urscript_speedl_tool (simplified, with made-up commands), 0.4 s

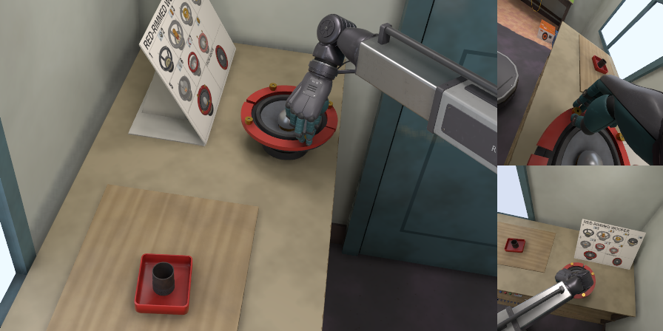R 195 940 1074, 1 100 0, -52 0 -86, 11, tips 15 35 122, 23 60 122, 6 60 123, -8 29 68, -17 31 61. Base. Camera 1059, 5 70 72, 100 -7 0

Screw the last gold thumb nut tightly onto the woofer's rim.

speedl(in_tool([-0.001, -0.001, 0.004, 0.00, 0.00, -0.24]), a=5)
rq_move(255)
set_thumb([0.002, 0.010, -0.003])
set_index([-0.002, -0.004, -0.001])
set_middle([0.000, -0.003, -0.002])
set_ring([0.000, 0.000, 0.000])
set_little([0.000, 0.000, 0.000])
set_base([0.000, 0.000, 0.000])
